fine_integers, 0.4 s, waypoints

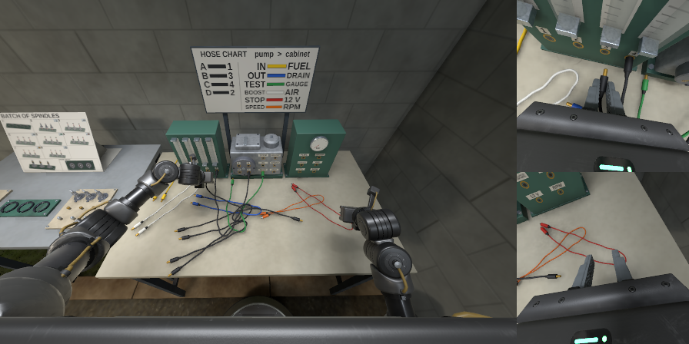R 453 -342 141, 62 -18 -76, -18 -98 8, 33. L 658 252 74, 57 0 -82, 1 -100 0, 13. Base. Head 0 48. Camera 129 0 718, 67 0 -74, 0 -100 0
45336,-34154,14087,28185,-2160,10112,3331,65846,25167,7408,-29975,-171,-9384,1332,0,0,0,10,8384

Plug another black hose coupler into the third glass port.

45331,-34147,14092,28185,-2160,10114,3331,67300,25658,7370,-29975,-149,-9380,31,-2,0,-1,12,8381
